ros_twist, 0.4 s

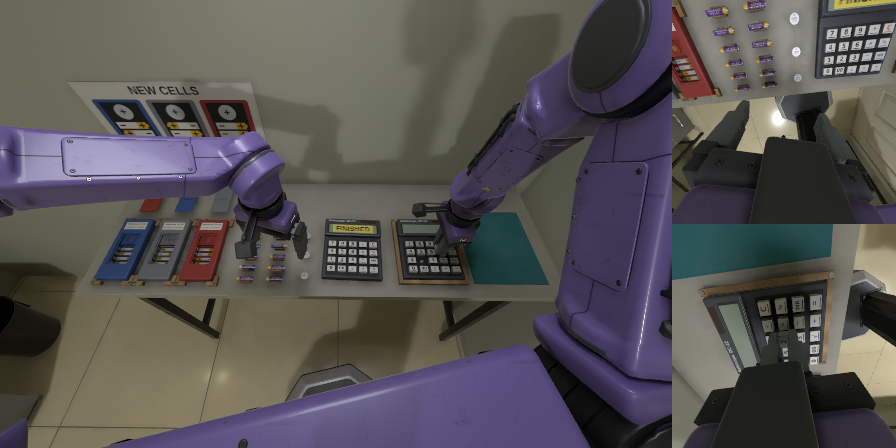R 391 -341 64, 0 0 -100, -99 16 0, 15. L 408 44 182, 0 0 -100, -50 -87 0, 94. Base. Camera 120 -14 649, 55 -12 -83, -21 -98 0

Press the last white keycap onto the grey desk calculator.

right_twist: {linear: {x: -0.023, y: 0.075, z: -0.027}, angular: {x: -0.02, y: -0.01, z: -0.10}}
right_gripper: {position: 0.000}
left_twist: {linear: {x: 0.000, y: 0.000, z: 0.000}, angular: {x: 0.00, y: 0.00, z: 0.00}}
left_gripper: {position: 0.094}
cmd_vel: {linear: {x: 0.000, y: 0.000}, angular: {z: 0.000}}
